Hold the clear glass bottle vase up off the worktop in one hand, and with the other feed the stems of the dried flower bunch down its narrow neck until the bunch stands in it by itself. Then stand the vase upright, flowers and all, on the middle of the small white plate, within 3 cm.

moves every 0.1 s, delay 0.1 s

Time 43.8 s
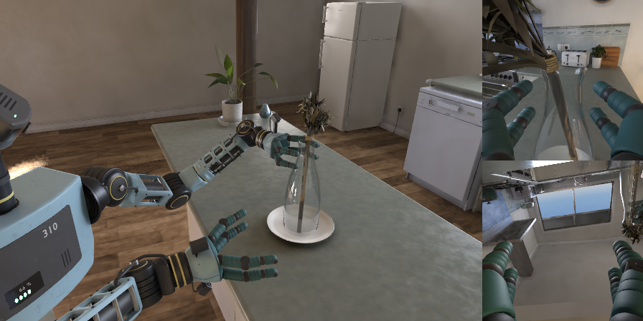C525 R505607388592488538461487591112t519434631i519566631m481566631r481434631e425593300 L543598472566501425425502434068t519542631i519458631m481457631r481543631e445639493

L489499508
L481498516
L472498523
L462498529
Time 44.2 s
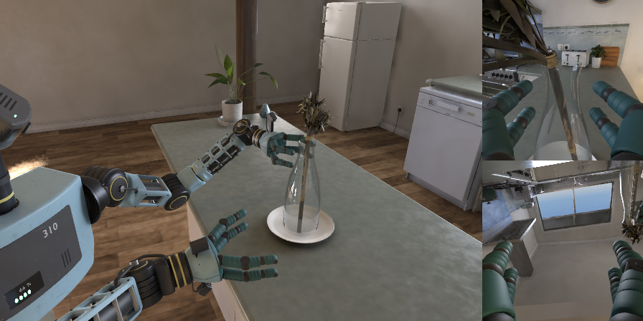C525 R506607388592488538461487591112t519434631i519566631m481566631r481434631e425593300 L539598475566501425425502434068t519542631i519458631m481458631r481542631e443640494

L456499532
L452499532
L453499529
L459499522
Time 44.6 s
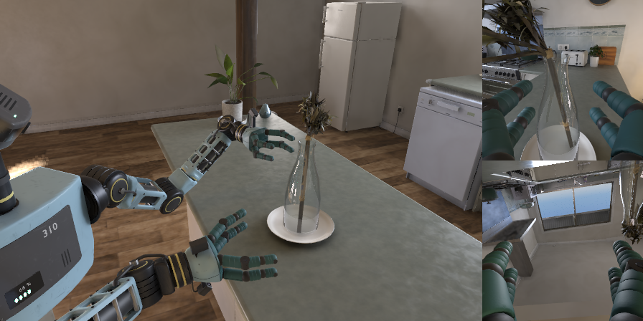C525 R505607388592488538461487591112t519434631i519566631m481566631r481434631e425593300 L526598485567501426426502433068t519542631i519458631m481458631r481542631e438644494

L467499516
L479499509
hold
hold
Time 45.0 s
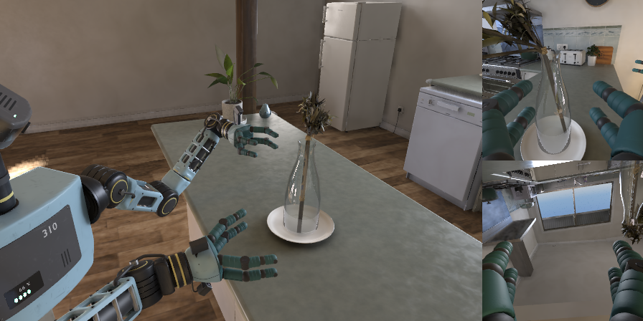C525 R505607388592488538461487591112t519434631i519566631m481566631r481434631e425593300 L516598491567501426426502433068t519542631i519458631m481458631r481542631e434646494

hold
hold
hold
hold
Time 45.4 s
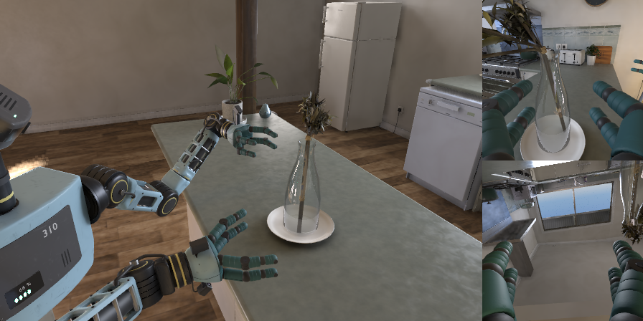C525 R505607388592488538461487591112t519434631i519566631m481566631r481434631e425593300 L516598491566501425425502434068t519542631i519458631m481458631r481542631e433646494

L499499499
hold
hold
hold
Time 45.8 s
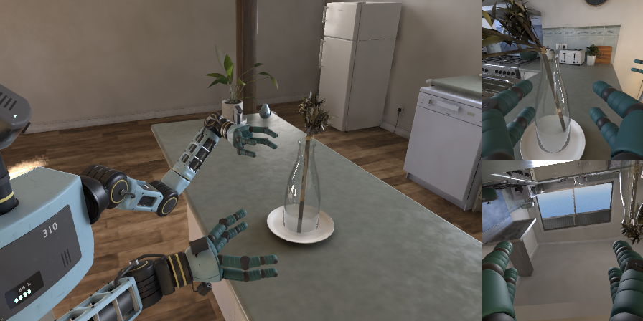C525 R505607388592488538461487591112t519434631i519566631m481566631r481434631e425593300 L516598491566501425425502434068t519542631i519458631m481458631r481542631e433646494

done
